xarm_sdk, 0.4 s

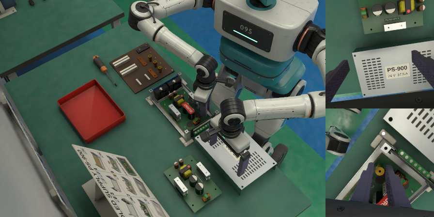R 347 -23 49, 1 0 -100, 96 28 1, 24. L 519 191 167, 0 0 -100, -26 -97 0, 128. Base. Camera 1035 475 1267, -40 -43 -81, -65 75 -8
right.set_servo_cartesian([347.1, -22.7, 49.3, 179.6, -0.1, 106.2])
right.set_gripper_position(157)
left.set_servo_cartesian([518.6, 191.5, 167.1, -179.9, -0.1, -14.9])
left.set_gripper_position(850)
base.move(0.0, 0.0, 0.0)

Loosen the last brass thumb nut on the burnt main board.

right.set_servo_cartesian([347.2, -22.7, 49.3, 179.9, -0.2, 105.2])
right.set_gripper_position(0)
left.set_servo_cartesian([518.7, 191.4, 167.2, -179.9, -0.1, -14.9])
